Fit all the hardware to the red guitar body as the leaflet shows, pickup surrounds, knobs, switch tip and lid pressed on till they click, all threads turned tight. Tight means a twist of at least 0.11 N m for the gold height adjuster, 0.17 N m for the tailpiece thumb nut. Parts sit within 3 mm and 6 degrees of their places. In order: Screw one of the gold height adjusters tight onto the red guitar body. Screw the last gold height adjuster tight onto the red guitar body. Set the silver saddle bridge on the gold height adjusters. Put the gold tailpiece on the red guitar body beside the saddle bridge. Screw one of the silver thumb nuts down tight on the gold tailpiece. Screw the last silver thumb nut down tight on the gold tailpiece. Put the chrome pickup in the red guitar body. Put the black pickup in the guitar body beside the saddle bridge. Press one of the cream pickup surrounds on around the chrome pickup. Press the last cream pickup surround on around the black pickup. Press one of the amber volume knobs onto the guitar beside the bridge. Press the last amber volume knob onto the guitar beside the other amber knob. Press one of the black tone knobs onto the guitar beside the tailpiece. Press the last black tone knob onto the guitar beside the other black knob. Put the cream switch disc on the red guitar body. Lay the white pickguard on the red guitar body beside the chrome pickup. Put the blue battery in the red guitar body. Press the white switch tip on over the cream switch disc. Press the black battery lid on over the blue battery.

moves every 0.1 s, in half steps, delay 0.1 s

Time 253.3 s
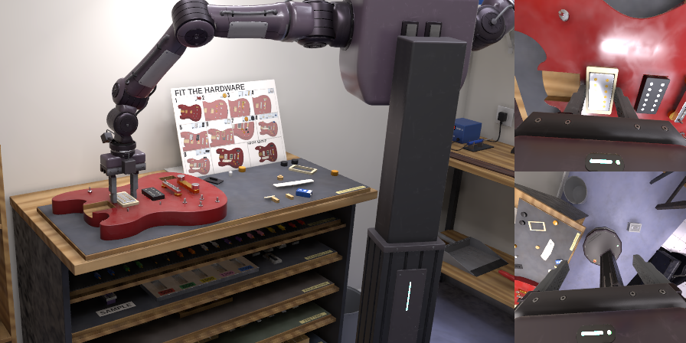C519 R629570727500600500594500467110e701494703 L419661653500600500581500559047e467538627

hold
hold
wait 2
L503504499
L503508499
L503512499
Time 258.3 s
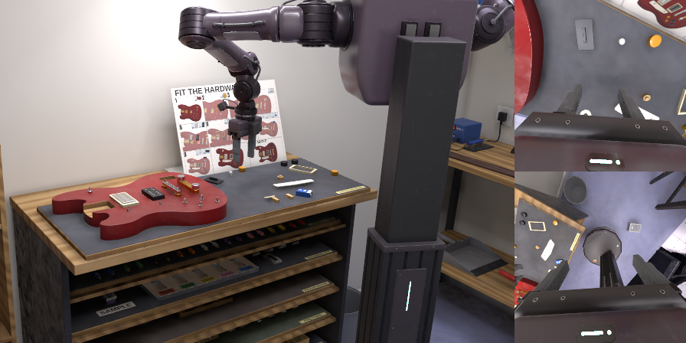C519 R629570727500600500594500467110e701494703 L504651726500600500559500581061e468547672

L592496574500490500500
L592498574500490500500
L591500576502490501500
L591500576502490501500
L590502573500490500500e581512584
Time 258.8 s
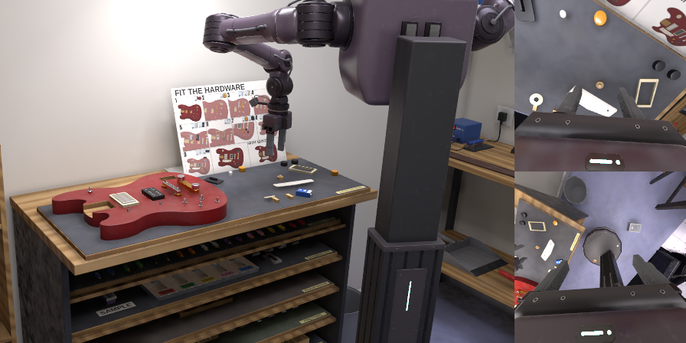C519 R629570727500600500594500467110e701494703 L529651748499600500551501586061e484553698

L590512573501490498500
L584524572503492499500
L567544555
L546558536
L520554516
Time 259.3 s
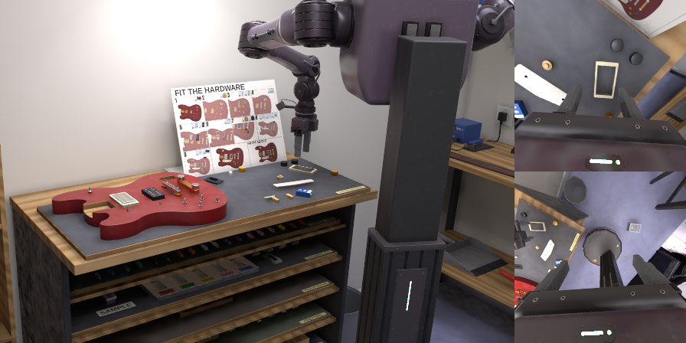C519 R630570727500600500594500467110e701494703 L549661765500600500546500589061e507560713

L502540504
L495522497
hold
L497498498500498500500
hold
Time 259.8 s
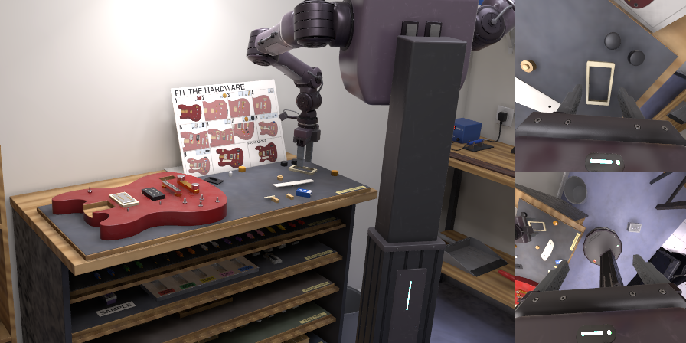C519 R629570727500600500594500467110e701494703 L550666766500600500545500589061e510563713

L499498497500500500500
L498500496
L496512495
L494522494
L496524495
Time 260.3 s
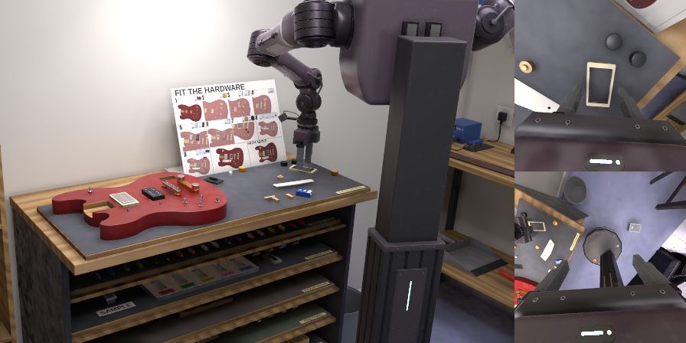C519 R630570727500600500594500467110e701494703 L549669765500600500545500589061e511564713

L499520497
L499512497
L499502497
hold
L497498498500500500460
L497498498500500500460
